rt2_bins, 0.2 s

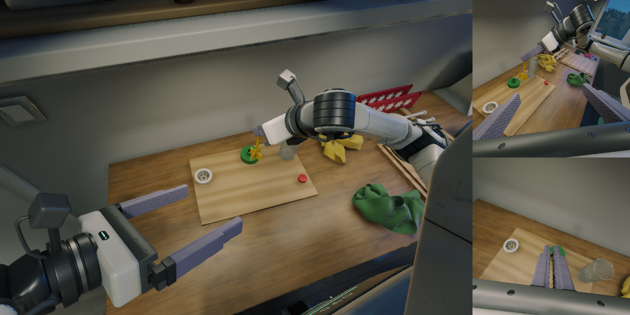R 535 -109 1105, 66 9 -75, 15 -99 1, 7. L 344 104 1189, 24 -86 -44, -84 -41 35, 128. Base. Camera 182 122 1539, 54 -25 -80, -41 -91 1

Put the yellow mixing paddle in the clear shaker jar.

0 133 95 147 131 121 104 247 128 128 128 128 128 128 0 128 128 128
